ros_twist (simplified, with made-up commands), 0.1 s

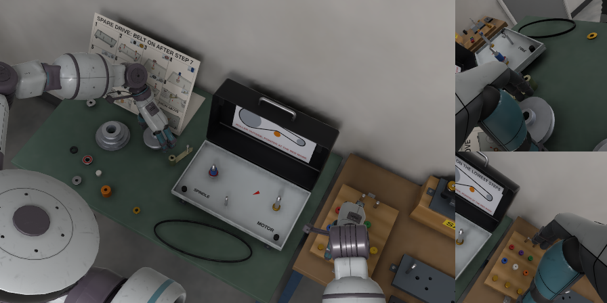R 521 -473 1116, 0 0 -100, 100 0 0, 119, tips 21 -14 152, 30 130 154, 6 130 155. L 658 218 848, 0 0 -100, 26 97 0, 99, tips 21 2 153, 34 -118 155, 9 -118 154. Base. Camera -144 -411 2537, 45 20 -87, 48 -88 5

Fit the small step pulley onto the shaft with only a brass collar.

right_twist: {linear: {x: 0.000, y: 0.000, z: 0.000}, angular: {x: 0.00, y: 0.00, z: 0.00}}
right_gripper: {position: 0.119}
right_thumb: {thumb_x: 0.000, thumb_y: 0.000, thumb_z: 0.000}
right_index: {index_x: 0.000, index_y: 0.000, index_z: 0.000}
right_middle: {middle_x: 0.000, middle_y: 0.000, middle_z: 0.000}
left_twist: {linear: {x: 0.000, y: 0.000, z: 0.000}, angular: {x: 0.00, y: 0.00, z: 0.00}}
left_gripper: {position: 0.096}
left_thumb: {thumb_x: 0.000, thumb_y: -0.030, thumb_z: 0.000}
left_index: {index_x: -0.001, index_y: 0.020, index_z: 0.000}
left_middle: {middle_x: 0.000, middle_y: 0.018, middle_z: 0.000}
cmd_vel: {linear: {x: 0.000, y: 0.000}, angular: {z: 0.00}}
